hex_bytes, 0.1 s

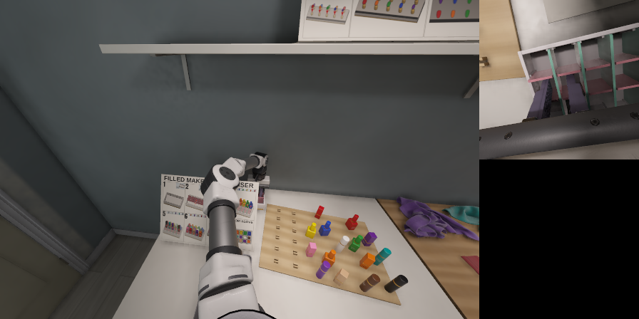R 97 665 605, -2 99 -15, -99 0 13, 23. Base. Camera 711, 0 57 82, 100 0 0

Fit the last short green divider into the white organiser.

800800800800800800BA3800800800
